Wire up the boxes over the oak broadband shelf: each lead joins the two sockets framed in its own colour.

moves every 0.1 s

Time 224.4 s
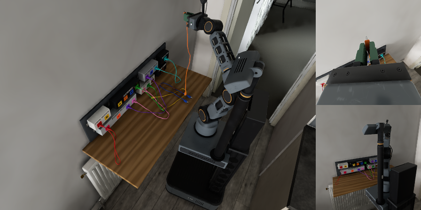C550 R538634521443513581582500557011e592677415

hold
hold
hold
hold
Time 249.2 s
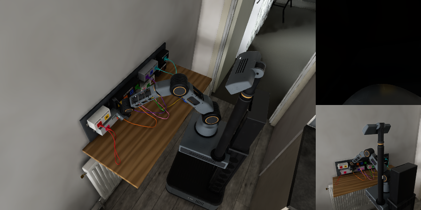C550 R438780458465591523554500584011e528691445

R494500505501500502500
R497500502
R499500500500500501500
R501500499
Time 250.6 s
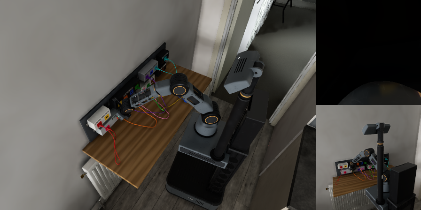C550 R438780458464591523554500584011e529690445

hold
hold
hold
R501499499500500500505
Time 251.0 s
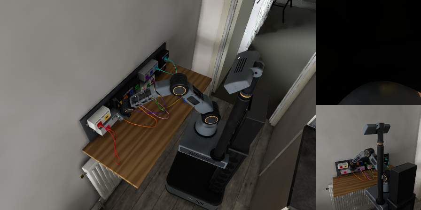C550 R438780458464591523554500584028e529690445

R506495496
R513488492
R519482493500505500500
R523481497500512500500
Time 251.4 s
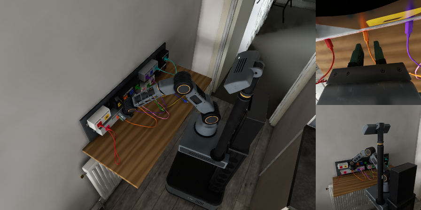C550 R444775456465591524558500582029e533686444

R523481502500517500500
R522481504500519500500
R522481505500520500500
R522482506500520499500
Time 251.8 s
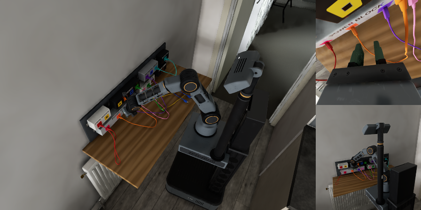C550 R453767457473590533578501563029e541681443

R522482507500520499500
R522482508500520500500
R523482508500520500500
R523482508500519500500
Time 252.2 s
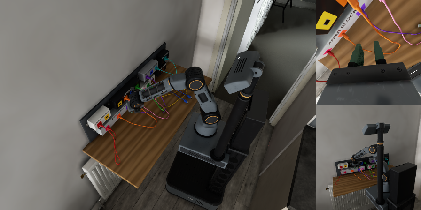C550 R463760461483591539592500539029e547678443

R523484509500519500500
R524485509500520500500
R525487510500520499500
R525488510500520499500
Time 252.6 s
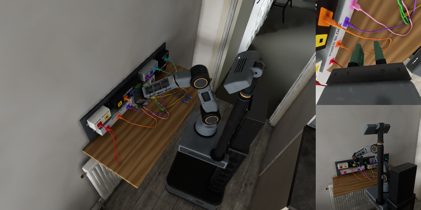C550 R473754464495591542599500511029e553675444

R525490511500520500500
R526491511500519500500
R527492512500519500500
R527494512500519500500
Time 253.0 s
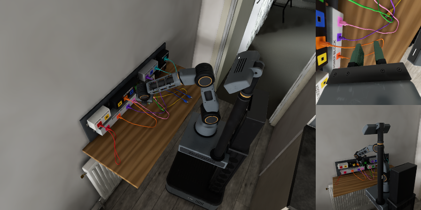C550 R483750469506591542599501483029e559674445

R526495512500520500500
R526496512500520500500
R526498513500520499500
R526499513500519499500
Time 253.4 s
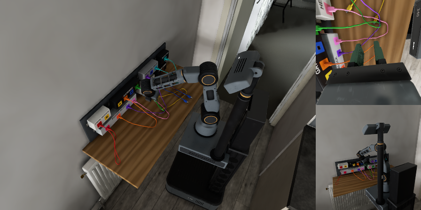C550 R494749474519591538590500456029e564672446

R526500513500519500500
R526500512500520500500
R526501513500520500500
R526502513500519500500
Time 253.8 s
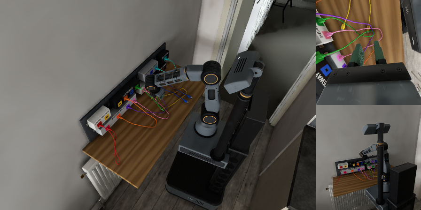C550 R505749480528591531574500433029e568672447

R526503513500519500500
R525504513500520500500
R524505513500520500500
R524506513500519499500
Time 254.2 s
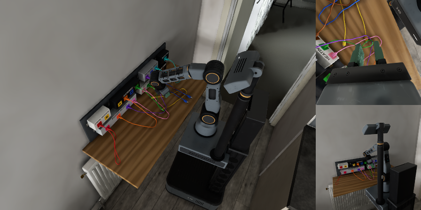C550 R516751485536591522552500415029e571671447

R524507513500519499500
R523508513500520500500
R522509514500520500500
R522511513500519500500
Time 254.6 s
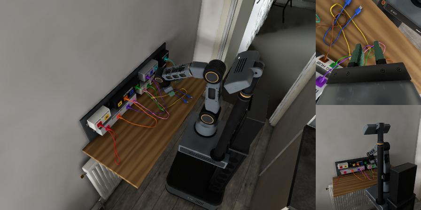C550 R525754491541591511526500403029e572671449

R521513513500519500500
R520514513500519500500
R519516513500519500500
R517517512500519500500
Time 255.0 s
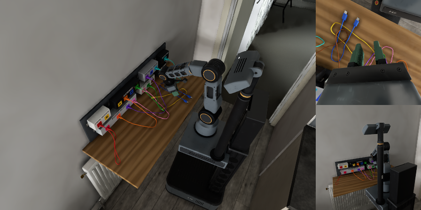C550 R534761496542591499498500400029e571671451

R515518512500520500500
R514520512500520500500
R514521512500519500500
R513521511501519500500
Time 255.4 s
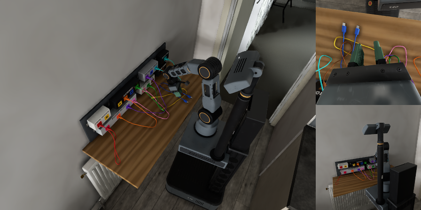C550 R540769501540591487470500405029e568673457

R512521511501519500500
R512521511500519500500
R513521512500519500500
R514521512500520500500
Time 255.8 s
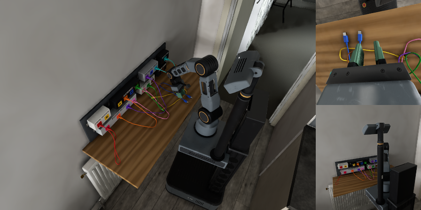C550 R544777505536591478448500415029e565675465

R514518511500518500500
R513515510500516500500
R513510509500512500500
R513507508501508500500
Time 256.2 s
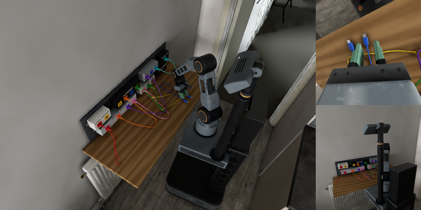C550 R551783509529591469428500430029e565677472

R509503505501504500500
R504501501
hold
hold
hold
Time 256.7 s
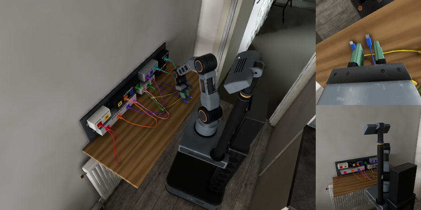C550 R552784510529591470427500432029e565677473

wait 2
R500506501501498501497
R501514501501495502500
R501519501501495502500
R500521500501496501500
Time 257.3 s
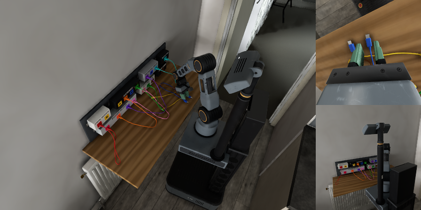C550 R553789510528592472430499428026e564679475

R500519500
R499516500501499500500
R500511501
R500507500
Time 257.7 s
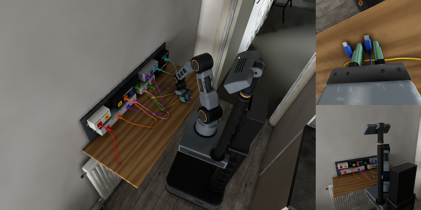C550 R552796510529592473432500427026e562681479

R500504501
hold
R500501500
R500501500500500500474
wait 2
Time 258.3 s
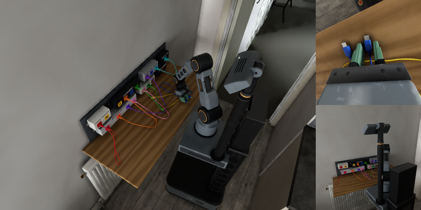C550 R552796510528592473432500427026e562681479

hold
hold
hold
hold
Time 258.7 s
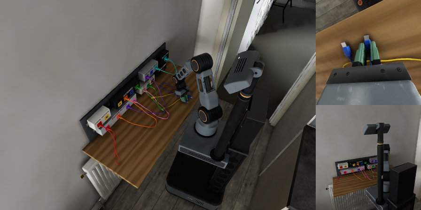C550 R552796510528592473432500427014e562681479

hold
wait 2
R500490501
R501480501500498500500
R500477500500492500500
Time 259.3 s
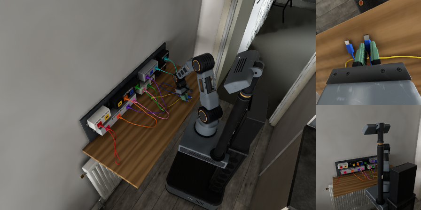C550 R553791511529592474433500425014e563680477

R500481500500486500500
R499484502500482499500
R498486503500481499500
R496487504500480499500
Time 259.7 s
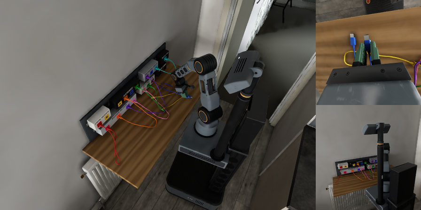C550 R552785511534592481451500413014e565677471

R495489506500480500500
R494489507500480500500
R492490507499480500500
R491492507500480499500
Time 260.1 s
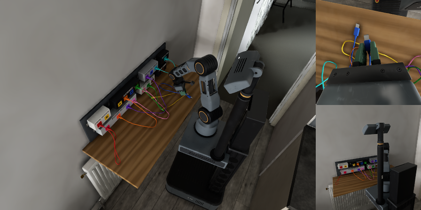C550 R549781514538592491479500402014e565676467

R490493508500480499500
R490493508500481500500
R490493508500481500500
R490494508500480500500
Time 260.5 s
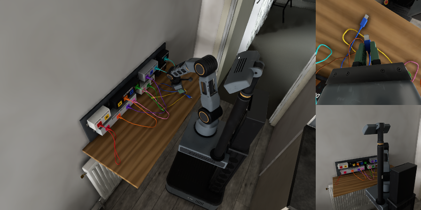C550 R545778517540592504510500401014e564675465

R489494508500480500500
R489494508500480500500
R489494508500481500500
R489493508501480500500
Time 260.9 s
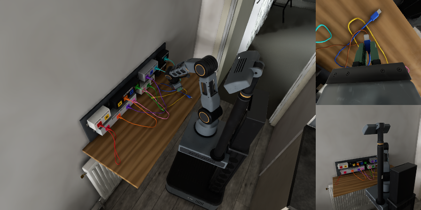C550 R540775521537592515538500408014e564675464

R489493508501480500500
R489494508500480499500
R489494508500481499500
R489494508500481500500
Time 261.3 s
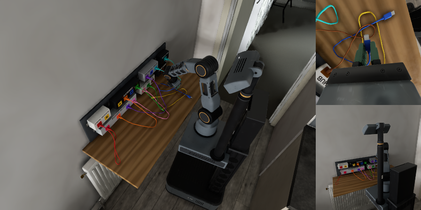C550 R536772524532591525563500422014e564674462

R489493508500480500500
R488493508500480500500
R488494508500480500500
R488494507501480500500
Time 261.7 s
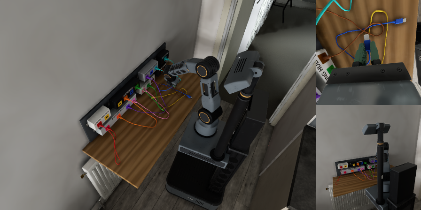C550 R531770527523591534582500443014e565674460

R489494507501480500500
R488493507500480500500
R488493508500481500500
R488493508500481500500
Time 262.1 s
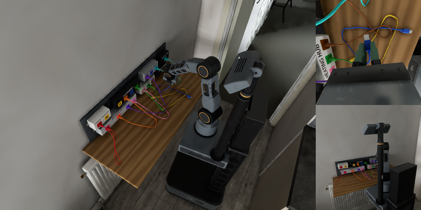C550 R526767531513591539595500469014e567673459

R488494507500480500500
R488494507500480500500
R488494506501480500500
R488494506501480500500
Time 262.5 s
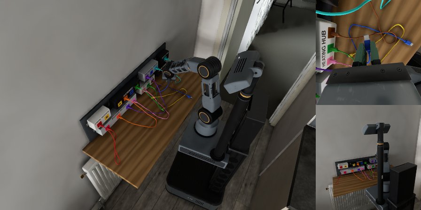C550 R521765533501591542600500497014e567673459

R488494506500480500500
R488493507500480500500
R488493507500480500500
R488494506500480500500
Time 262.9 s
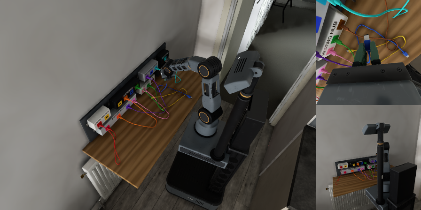C550 R516762536489591541597500526014e568673459

R488494506500480500500
R488494506500480500500
R488494505500480500500
R488494505501480500500
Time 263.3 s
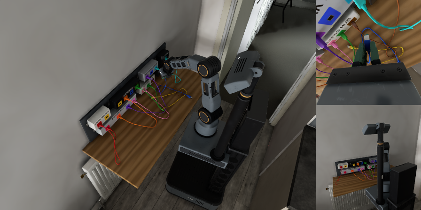C550 R511760538479591537587500549014e567673461

R488494506501480500500
R488494506500480501500
R488495506500480500500
R489495505500481500500
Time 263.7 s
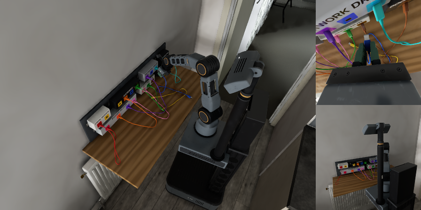C550 R506757541470590530570500571014e566674464

R489496505500483500500
R490497505500487501500
R491498504500490500500
R495498502
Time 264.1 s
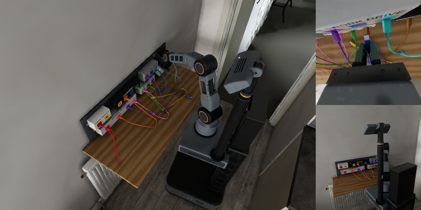C550 R502756543464590523554500584014e564676467

R498499501
hold
hold
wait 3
R497501498
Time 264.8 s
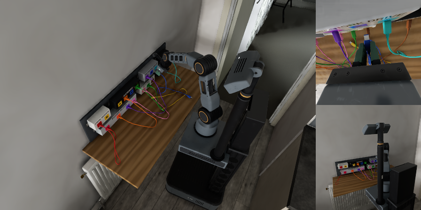C550 R502756543464590523554500584014e564676468

R494502497
R491503497
R491503498500499500500
R492502500
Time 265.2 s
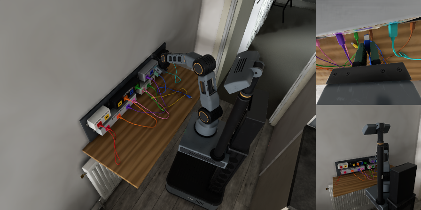C550 R498757542464591523553500585014e563676468

R493501501
R494500502
R496500502
R497500503
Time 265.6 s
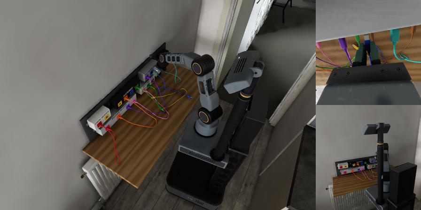C550 R496757543464590523553500585014e561677469

R496500503
R495500503
R495500503501500501500
R493501504
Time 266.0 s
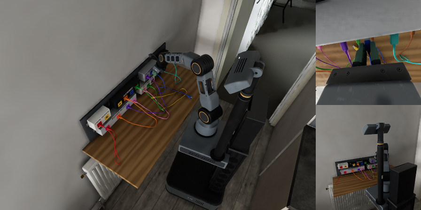C550 R495757544463590523553500585014e560678470

R494501504
R493501504
R491501505501500501500
R490501505
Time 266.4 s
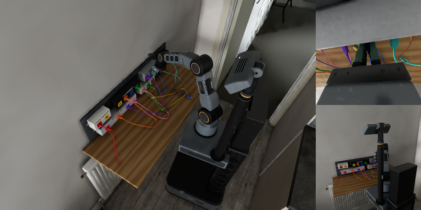C550 R493757545463590523553500585014e559678471

R491501505501500502500
hold
hold
R495501503501501501500
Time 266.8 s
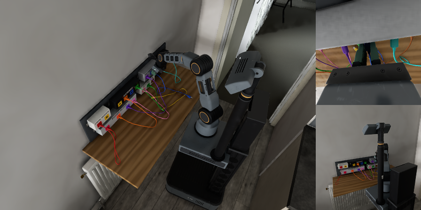C550 R493757545463590523553500585014e559679472

R498501501500501500500
R501500500
R502500499500500499500
R502500498
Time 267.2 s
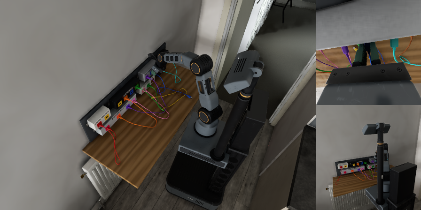C550 R493757545464590524554500584014e560678471

R502500498
hold
hold
R500499499500500500500
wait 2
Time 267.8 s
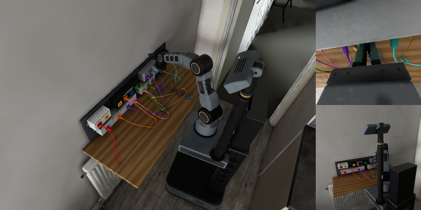C550 R493757545464590524554499584014e560678471

hold
R500500500
hold
hold
hold
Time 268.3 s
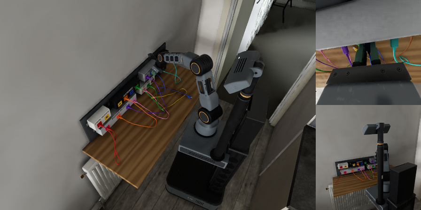C550 R493757545464590524554499584014e560678471

R500500500500500500510
hold
hold
hold
hold
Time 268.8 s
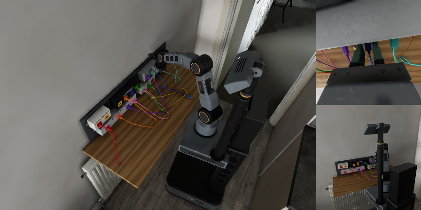C550 R493757545464590524554499584024e560678471

hold
R502498499500500500505
R509493494499500500500
R516489491499501500500
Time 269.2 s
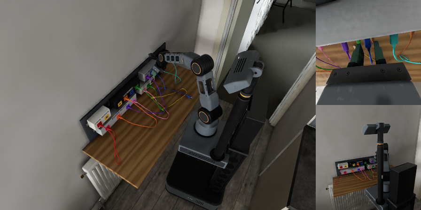C550 R494756544464590523554500584029e561677470

R519487491500507500500
R519490493500514499500
R517493494500518499500
R515495495500519500500
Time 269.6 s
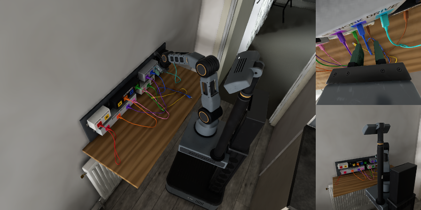C550 R503751540469590530569500572029e566674463

R514496497500520500500
R515497498500520500500
R515499497500520500500
R515499497500520500500
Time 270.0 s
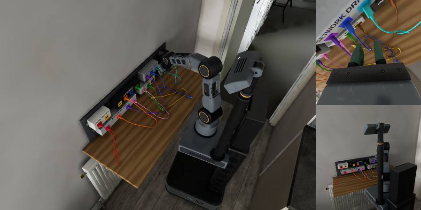C550 R509750539479590537587500550029e569673459

R515500497500520500500
R516501497500520500500
R516503496500520500500
R515503497500520500500
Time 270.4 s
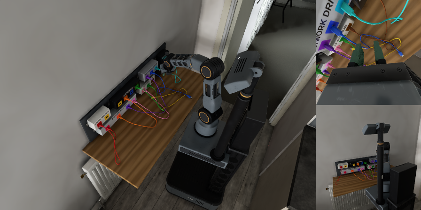C550 R516751537490590542597500523029e570672456

R515504497500520500500
R515504497499520500500
R515505496500520500500
R515505496500519500500
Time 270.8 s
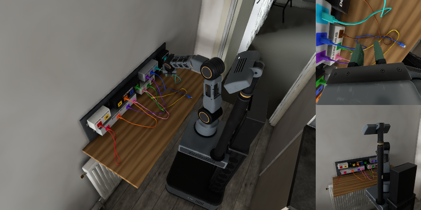C550 R522753536502590543600500495029e571672456

R515506496500519500500
R514506497500520500500
R514507496500520500500
R514506496500520500500
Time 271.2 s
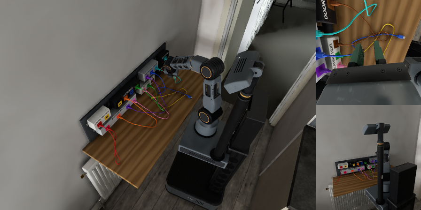C550 R528755534514590540595500467029e570672456

R515506496500520500500
R514507496500520500500
R514507496500519500500
R513507496500519500500
